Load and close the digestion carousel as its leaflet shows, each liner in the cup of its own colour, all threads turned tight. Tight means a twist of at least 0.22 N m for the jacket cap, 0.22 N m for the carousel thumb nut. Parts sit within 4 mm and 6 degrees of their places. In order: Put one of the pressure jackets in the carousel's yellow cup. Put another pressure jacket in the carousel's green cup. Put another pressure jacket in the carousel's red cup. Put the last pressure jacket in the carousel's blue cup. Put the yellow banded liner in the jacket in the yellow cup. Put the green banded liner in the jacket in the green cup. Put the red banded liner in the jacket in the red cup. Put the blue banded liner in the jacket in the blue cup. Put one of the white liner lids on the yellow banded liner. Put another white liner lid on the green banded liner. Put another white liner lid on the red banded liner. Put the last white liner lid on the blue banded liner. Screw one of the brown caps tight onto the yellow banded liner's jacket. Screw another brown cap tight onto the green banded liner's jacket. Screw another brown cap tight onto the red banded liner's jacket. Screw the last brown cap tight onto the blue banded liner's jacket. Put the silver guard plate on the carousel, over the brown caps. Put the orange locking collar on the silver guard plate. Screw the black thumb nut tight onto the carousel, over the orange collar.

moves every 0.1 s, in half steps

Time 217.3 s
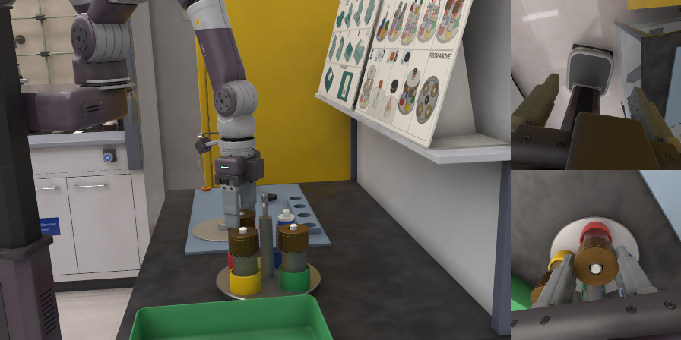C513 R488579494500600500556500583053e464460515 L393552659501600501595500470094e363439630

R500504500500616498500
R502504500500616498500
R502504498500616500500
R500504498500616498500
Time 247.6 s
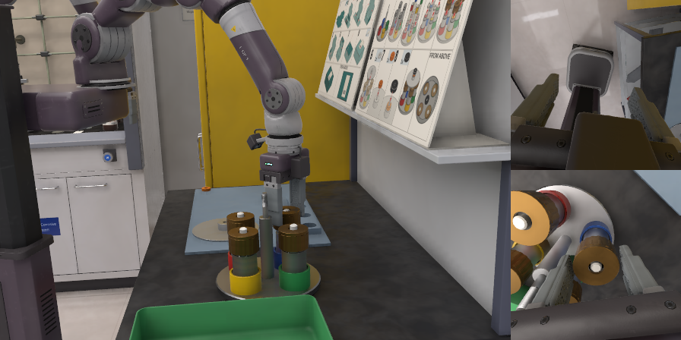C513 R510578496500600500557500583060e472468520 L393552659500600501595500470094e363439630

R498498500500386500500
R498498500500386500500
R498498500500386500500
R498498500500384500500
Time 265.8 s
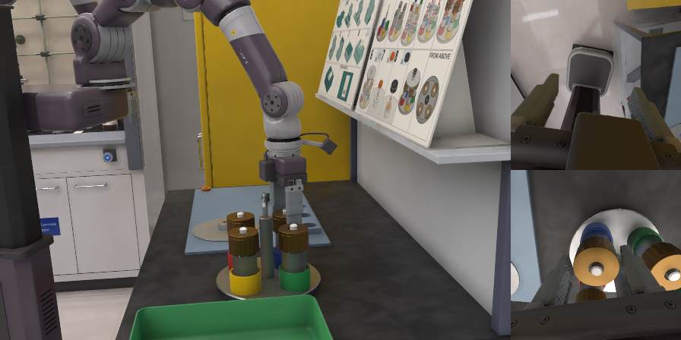C513 R510580496501600500535500406062e472469521 L393552659500600501595500470094e363439630

R495450503500500502493
R480446531
R464458563
R452484582500502500500
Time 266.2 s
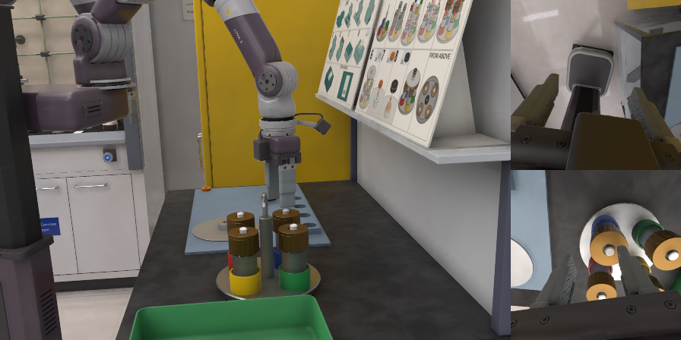C513 R506570503500600500535500406055e470458525 L393551659500600501595500470094e363439630

R448508591
R448526591500504502500
R451536588
R451540586502502500500
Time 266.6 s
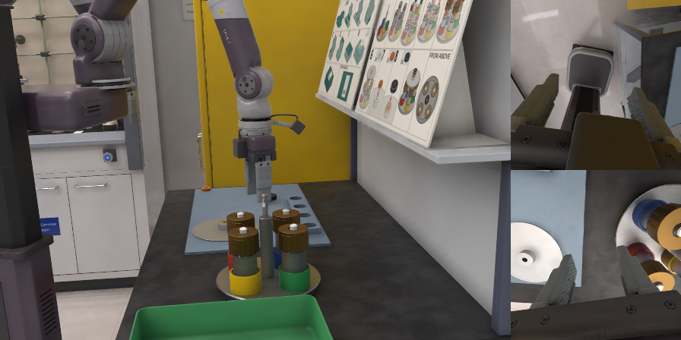C513 R496575522500600499533499405055e469455534 L393552659500600501595500470094e363439630

R449540587502502500500
R447540587
R449540587502502500500
R451540586
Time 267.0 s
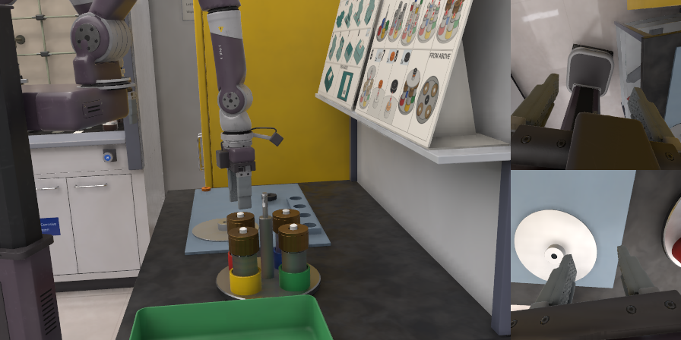C513 R487583538500600500532499405055e472459544 L393552659500600501595500470094e363439630

R452538584500502500500e493534565 Le500500502
R459532568e472532561 Le503500503
R470522549500502500500e463526547 Le503500503
R483510526e474514524
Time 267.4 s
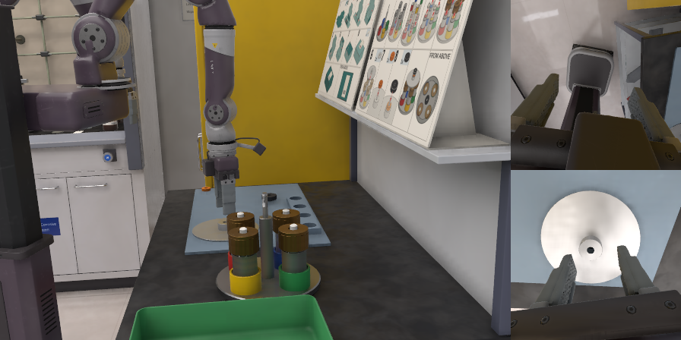C513 R477592556500600499530499405055e470465557 L393552660500600500595500470094e363438630

Re485504507
R502496500
hold
hold
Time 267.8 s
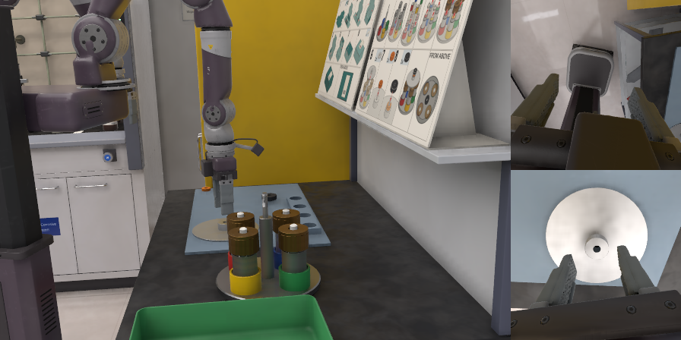C513 R477592557500600500530500405055e468466558 L393552659500600501595500470094e363438630

hold
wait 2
R498498500
hold
hold
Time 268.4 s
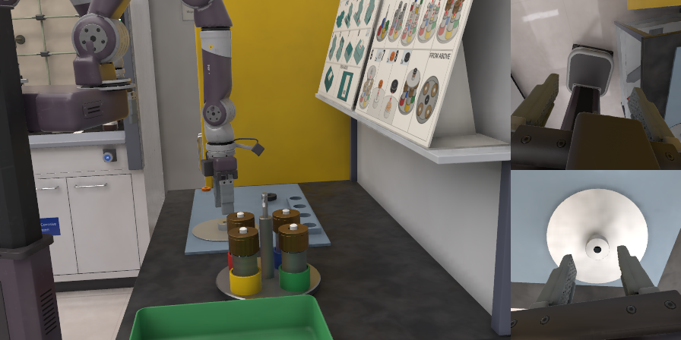C513 R477592558500600500530500405055e468466558 L393552659500600501595500470094e363438630

hold
R497520497
R497540495
R497548497
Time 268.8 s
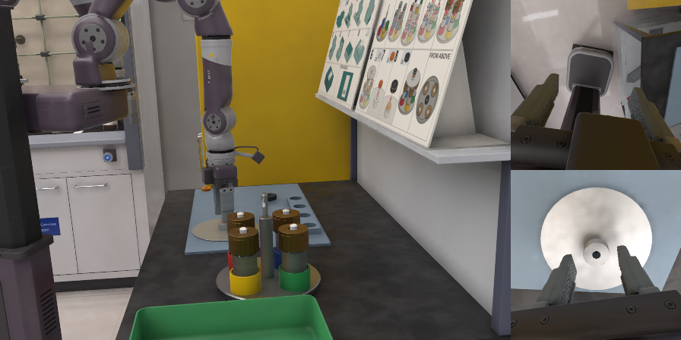C513 R477598557500600500530500405055e468470557 L393552659500600501595500470094e363438630

R500542498
R498524498
hold
hold
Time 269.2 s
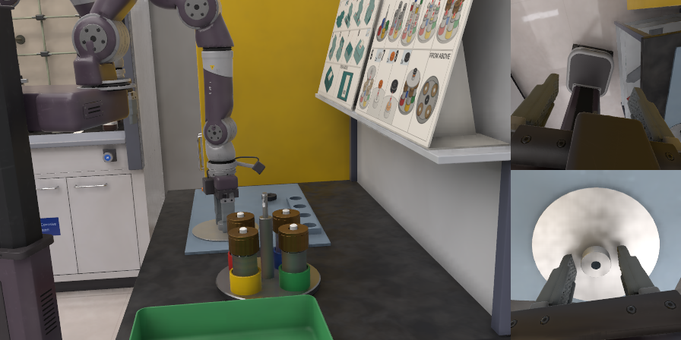C513 R477603557500600500530500405055e468476557 L393552659500600501595500470094e363438630

R498498498500500500460
R498498498500500500460
R500498500500500500463
hold
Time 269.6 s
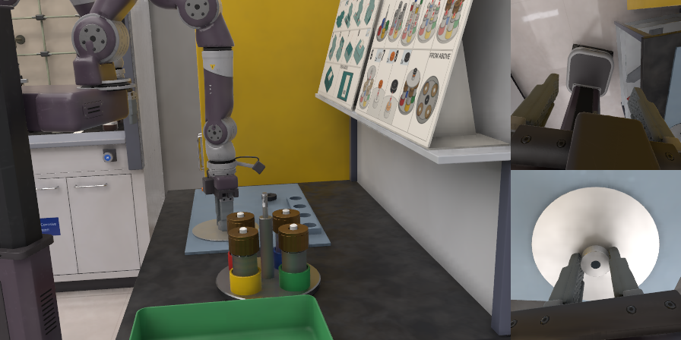C513 R477603557500600500530500405035e469476557 L393552659500600501595500470094e363438630

hold
hold
R498472498
R500444492
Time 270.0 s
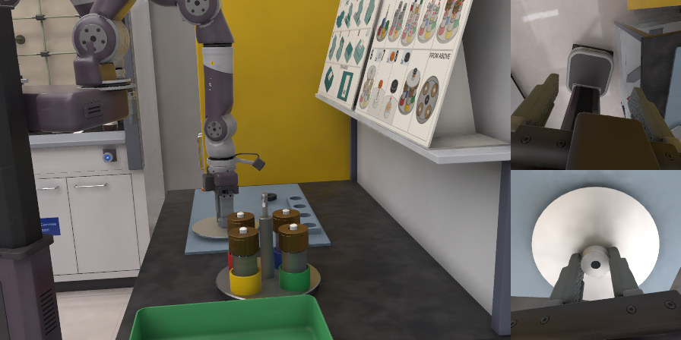C513 R477599557500600500530500405035e469474557 L393552659500600500595500470094e363438630

R503426467500502500500
R508422441500504500500
R512426422502504500500
R511434416500504500500
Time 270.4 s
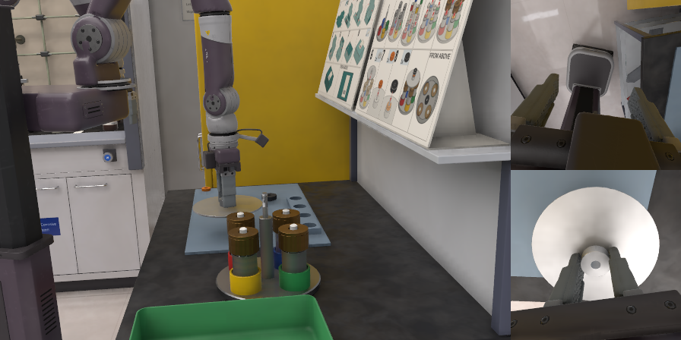C513 R480583543501600501528500404035e468459548 L393552659500600500595500470094e363438630

R512438414500504500500e527440425 Le500500498
R510440414500504502500e510446430 Le499500496
R510440414498504500500
R508438412498504500500
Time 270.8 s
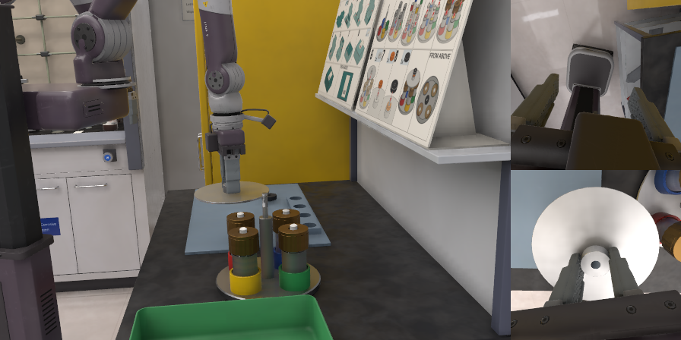C513 R483570525500600500525500403035e468446534 L393552659500600501595500470094e363439630

R512436412500504500500
R514438413500504500500
R513448426
R509460445498502500500
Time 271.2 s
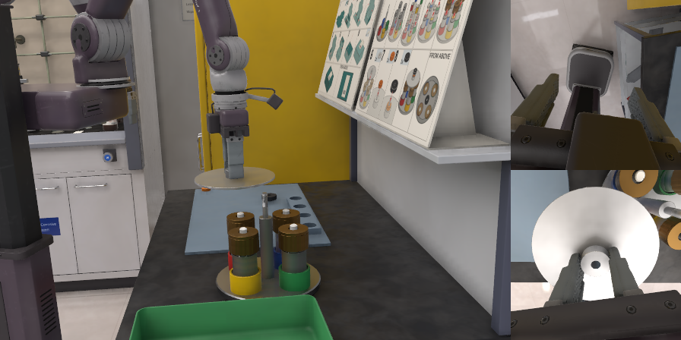C513 R486558508500600501523501403035e460440527 L393551659500600501595500470094e363439630

R504476471
R500490490
hold
hold
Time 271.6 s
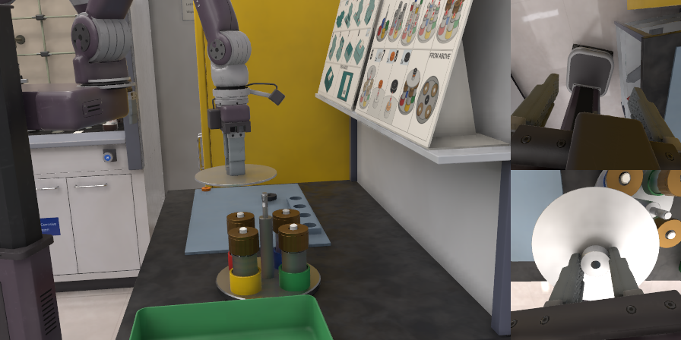C513 R486557506500600500523500403035e459439526 L393552659500600501595500470094e363439630

R513496477
R529496453
R539498434
R542498428
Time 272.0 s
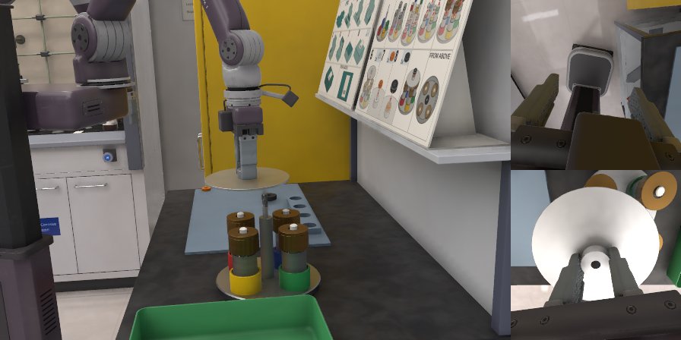C513 R493556495500600501523501403035e460443521 L393552659500600501595500470094e363439630

R540498430
R534498440
R521504465
R507510486
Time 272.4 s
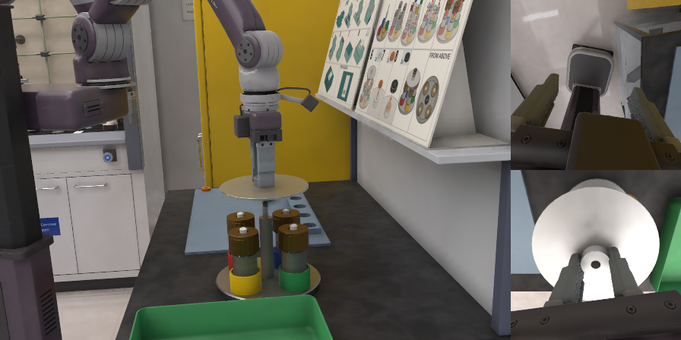C513 R499558484500600501523501403035e463450516 L393551659500600501595500470094e363438630

R500514498
R498516502
R498510502
hold
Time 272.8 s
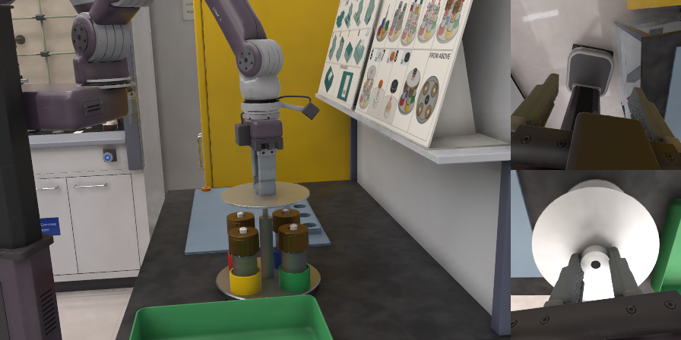C513 R500561484500600500523500403035e464452515 L393551659500600501595500470094e363438630

hold
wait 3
R497496503
hold
hold
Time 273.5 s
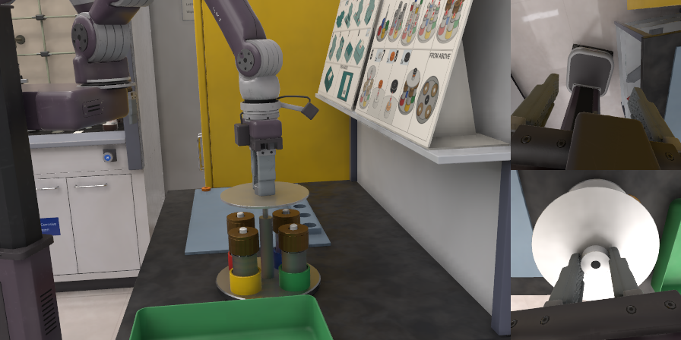C513 R499561485500600500523500403035e464452515 L393551659500600501595500470094e363439630

R498496500
hold
R498498500
R498512500
R498526500
R497536503
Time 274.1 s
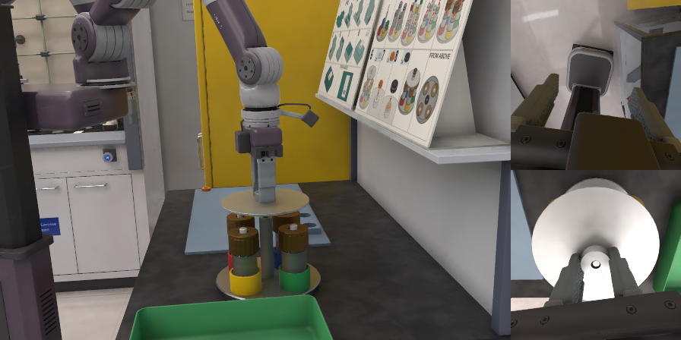C513 R500565484500600500523500403035e465455514 L393552659500600501595500470094e363439630

R498536500
R498528500
R498518502
hold
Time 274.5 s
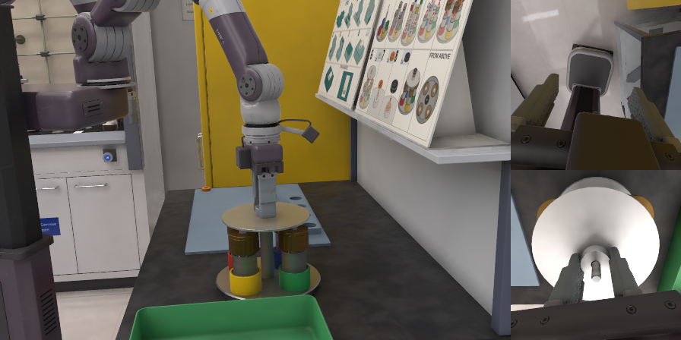C513 R500571484500600500523500403035e467460513 L393551659500600501595500470094e363438630

hold
hold
R496500501500500500512
hold
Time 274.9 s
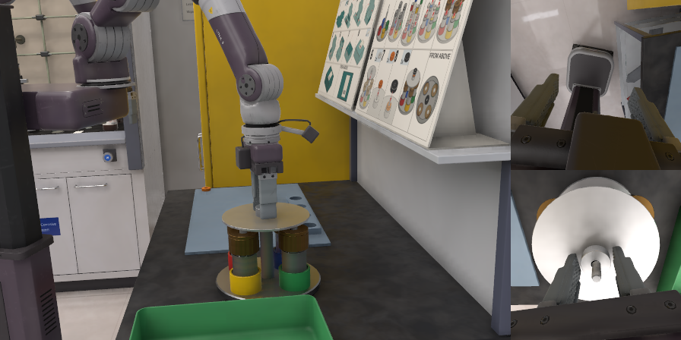C513 R499571485500600500523500403047e467460513 L393552659500600501595500470094e363438630

hold
hold
R500492500
R500470500
R499444504
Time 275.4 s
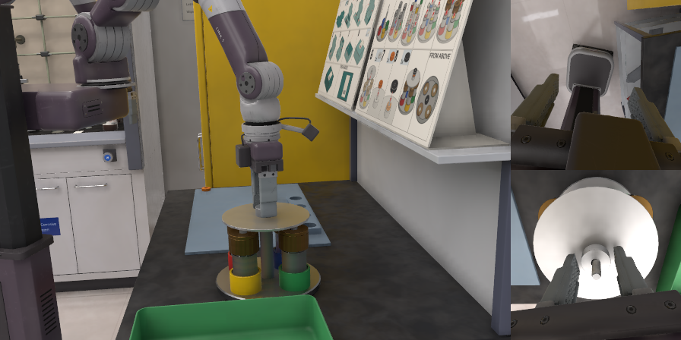C513 R500569484500600500523500403047e466458513 L393551659500600501595500470094e363439630

R497430523500492500500
R497430546500482500500
R499454570500474500500
R498484588500466502500
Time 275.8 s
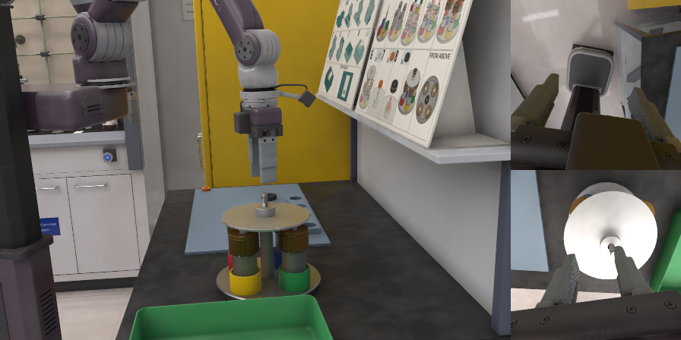C513 R499556493501600499534499406047e463446521 L393551659500600501595500470094e363439630

R498506595502462502500
R498516595502462500500
R494520595502462500500
R489520594502462502500
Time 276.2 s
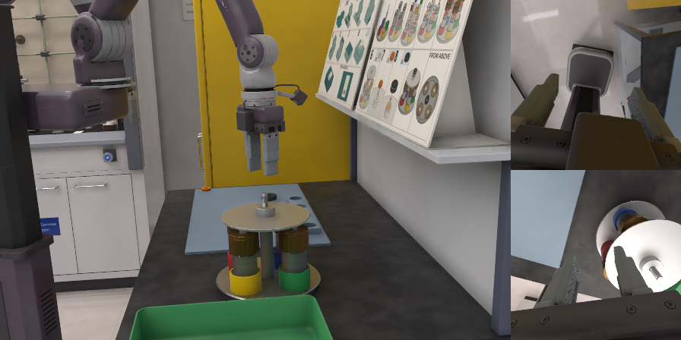C513 R499559514501600499559499419047e466443531 L393552659500600501595500470094e363439630

R489520592502462500500
R489522592502460500500
R487522593500460500500
R485522593500462500500
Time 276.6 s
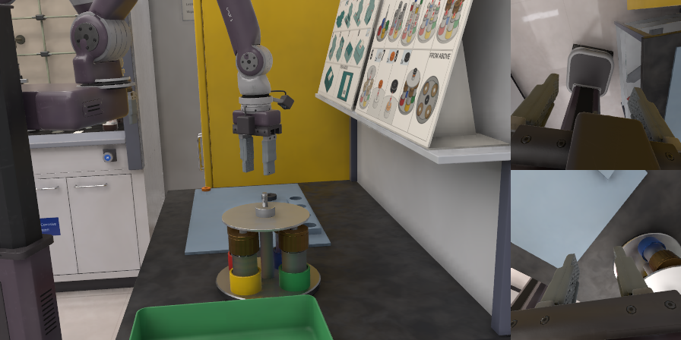C513 R498564534500600499580499439047e470443542 L393552659500600501595500470094e363439630

R483522594502462500500
R483522592502462500500
R480522590502462500500
R480522590502462500500
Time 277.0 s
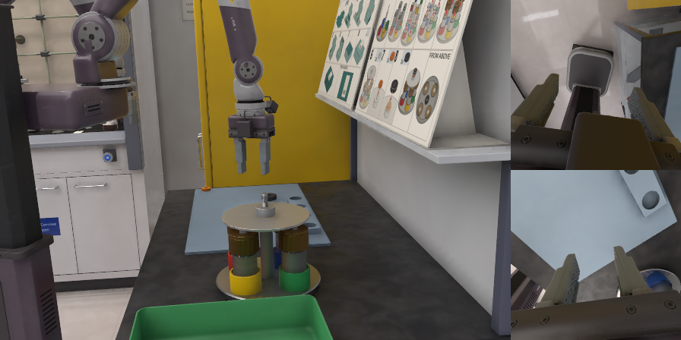C513 R494569554500600499593499464047e473445556 L393552659500600501595500470094e363439630

R478522589502462502500
R476522589502462502500
R474522589502462500500
R472522588502462500500
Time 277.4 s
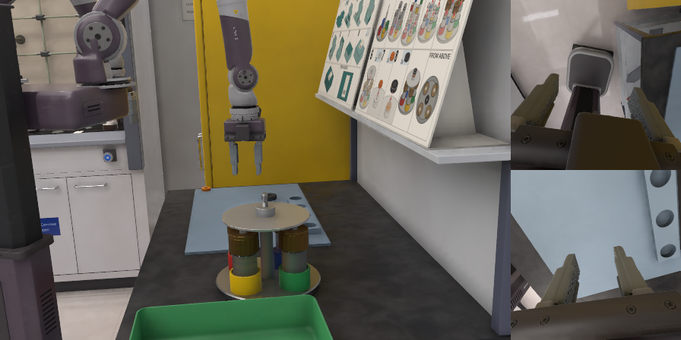C513 R490574573500600499600500491047e474449571 L393552659500600501595500470094e363439630

R472522588502462500500
R470524588500460500500
R469524586500460500500
R467522587502462500500
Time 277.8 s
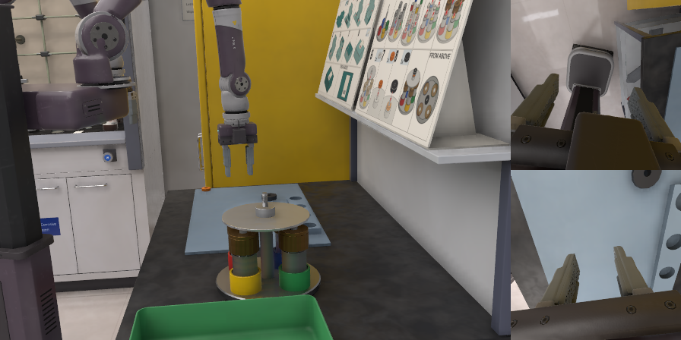C513 R485579592500600499598500520047e471454587 L393552659500600501595500470094e363438630

R463522586502462500500
R463522586502462500500
R461524584502462500500
R461524584502462500500
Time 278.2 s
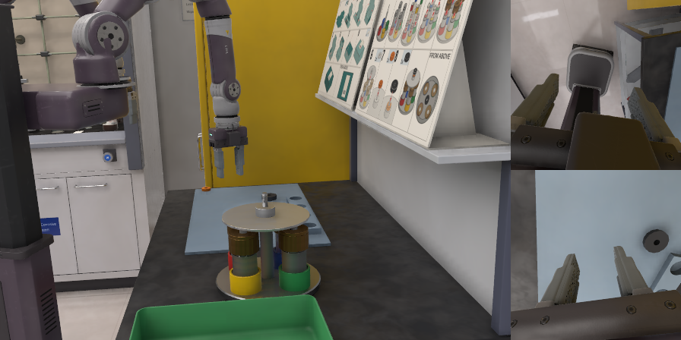C513 R477584611500600499588500547047e466459602 L393552659500600501595500470094e363438630

R461522584502462500500
R459522584500462502500
R456524583500462502500
R454524583502460500500
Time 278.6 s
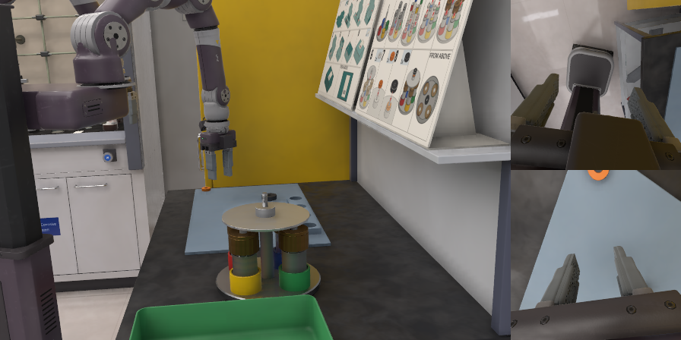C513 R469590629500600499572501570047e457465616 L393552659500600501595500470094e363438630

R452522582502460500500
R454522579502462502500
R459518566502470502500
R470512549502478500500
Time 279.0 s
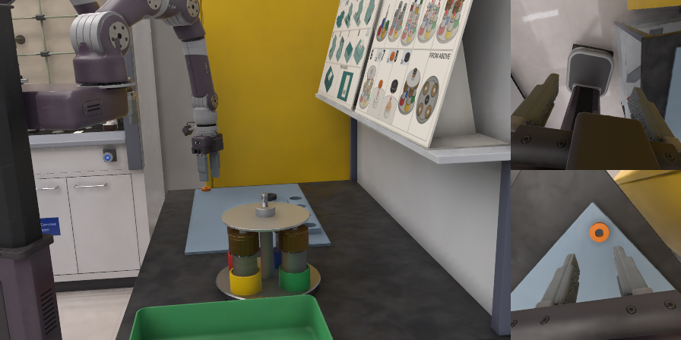C513 R460594646500600499551501586047e448472625 L393552660500600501595500470094e363438629

R481506527502486500500
R491502508
hold
hold
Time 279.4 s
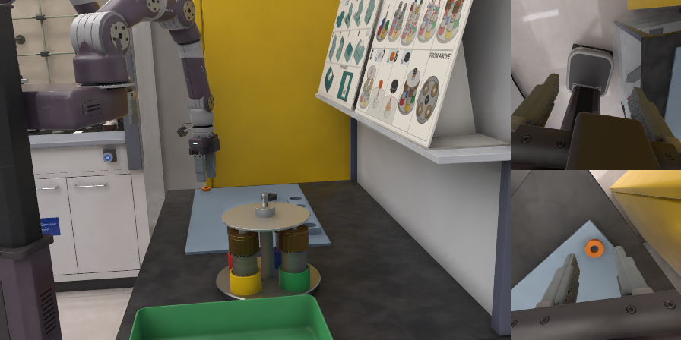C513 R458595650501600500545500589047e446473627 L393552659500600501595500470094e363438629

hold
hold
R500498498
hold
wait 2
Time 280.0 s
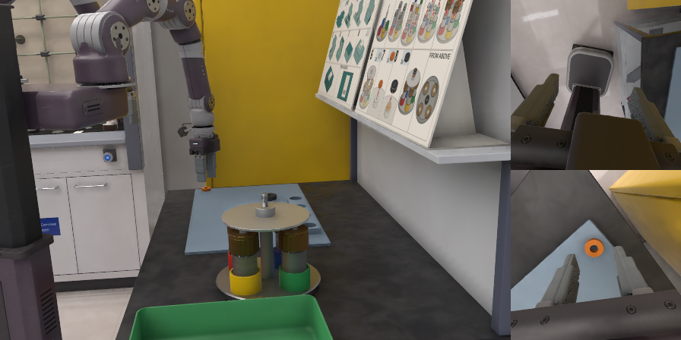C513 R458595650500600500545500589047e446473627 L393552659500600500595500470094e363438629

R495514497
R493532497
R493538497
R496532499
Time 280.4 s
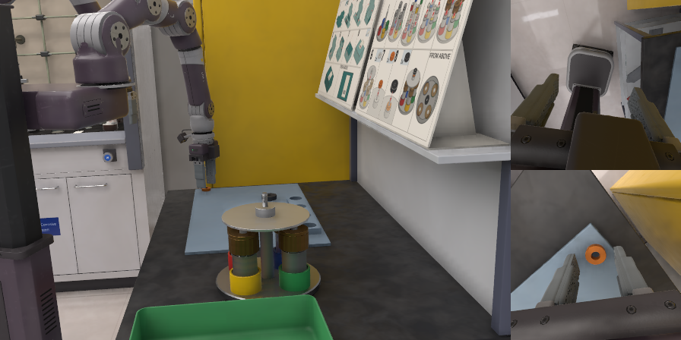C513 R457601649500600500545500589047e446479628 L393552659500600501595500470094e363438629

R497518497
hold
R498498498
R498498498500500500460
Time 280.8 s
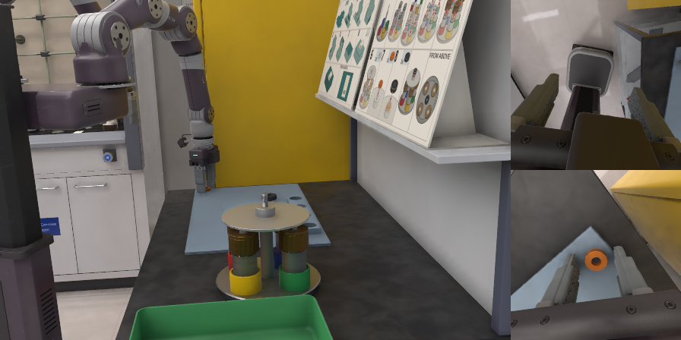C513 R457604649500600500545500589047e446481628 L393552659500600501595500470094e363438629

R498498498500500500460
R498498498500500500471
hold
hold
hold
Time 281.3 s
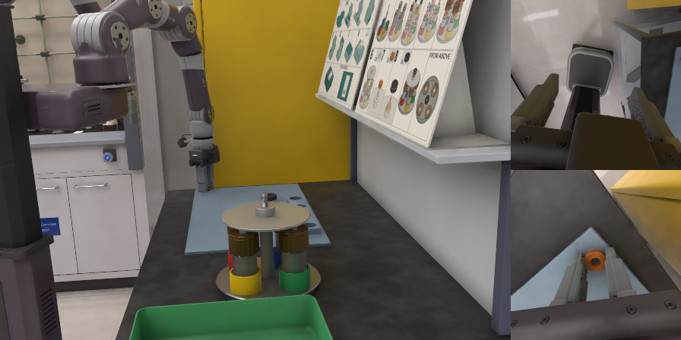C513 R457604649500600500545500589027e446481628 L393552659500600500595500470094e363438629

R501468496
R506442489
R520440459
R537450427
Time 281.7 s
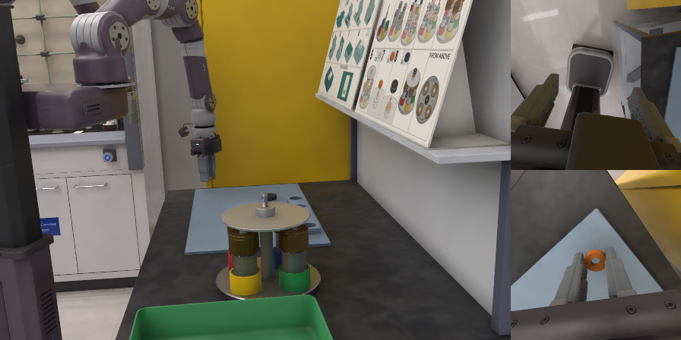C513 R460594643500600500545499589027e448472625 L393552660500600500595500470094e363438629

R548460408
R549468402
R546470400
R544472399498500500500
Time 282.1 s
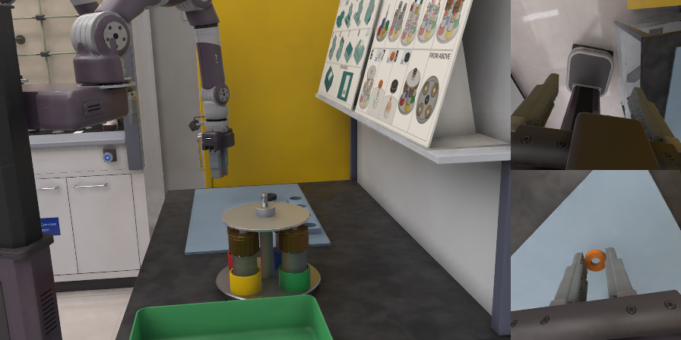C513 R471587623500600501545499589027e459463612 L393552659500600500595500470094e363438630

R542470399
R539470398
R539470398
R538470398
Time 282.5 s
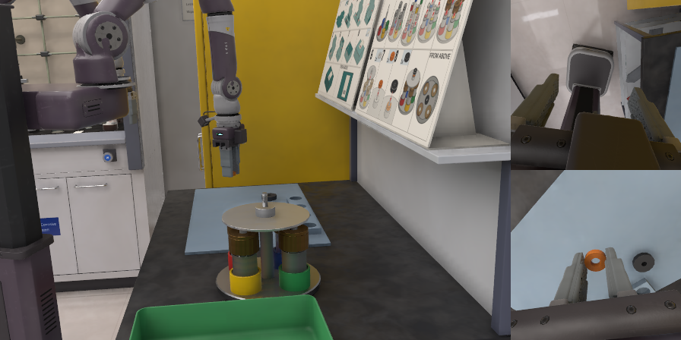C513 R479582604500600500545500589027e468456596 L393552659500600500595500470094e363438630

R535470396
R535468396
R533468395
R531468395500500500500
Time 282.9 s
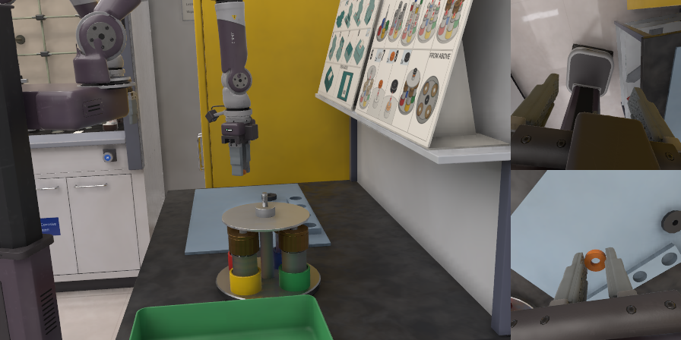C513 R488575578500600500545500589027e474450578 L393552659500600500595500470094e363438630

R528468394
R526468392
R524470391
R520470391
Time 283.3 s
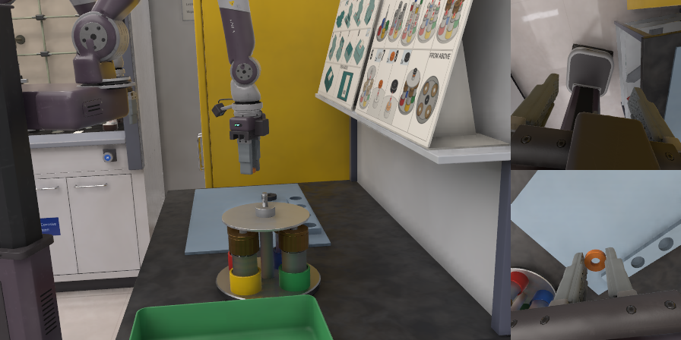C513 R494569556500600501545499589027e474445558 L393552659500600500595500470094e363439630

R517470390
R517472388
R513472389498498500500
R511470389
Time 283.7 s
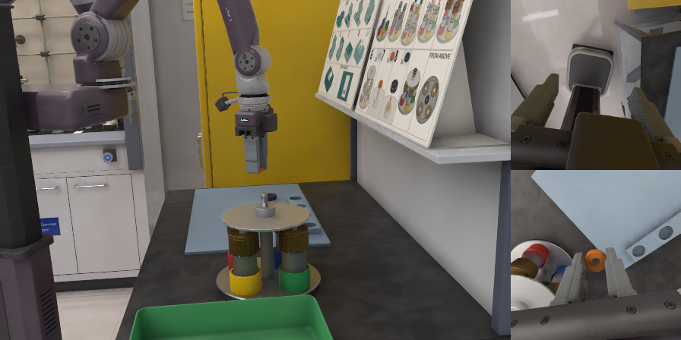C513 R497563532500600501544499590027e470442542 L393552659500600500595500470094e363439630

R509470390
R507472388
R506472386
R503472389
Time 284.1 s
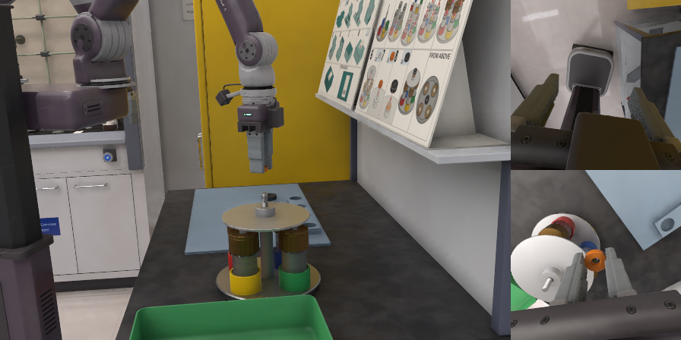C513 R499557508500600501544499590027e466442530 L393552659500600500595500470094e363439630

R501470387
R499472392
R499476408
R496482431
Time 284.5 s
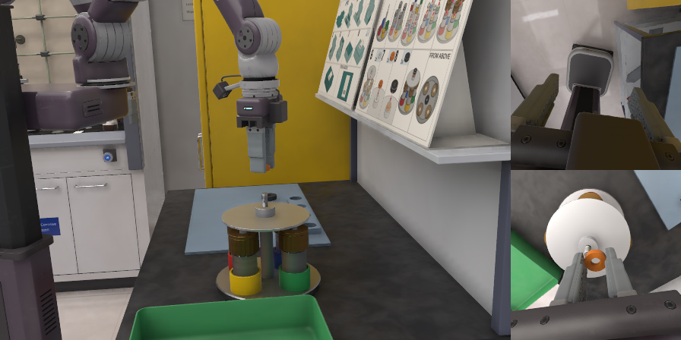C513 R499551487500600500544500590027e462445519 L393551659500600501595500470094e363439630

R496490462
R497496488
hold
hold
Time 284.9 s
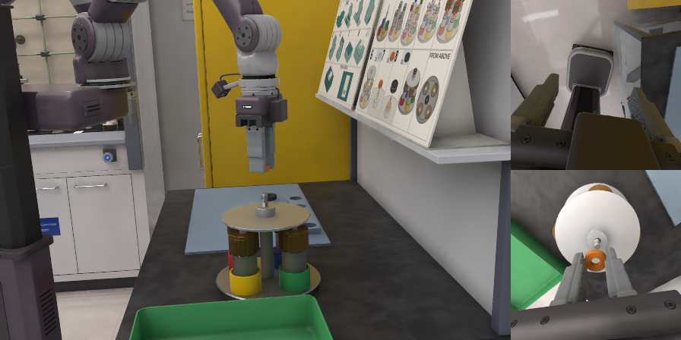C513 R499551484500600500544500590027e461445517 L393552659500600501595500470094e363439630

hold
hold
R500522500
R502546500
R502548500
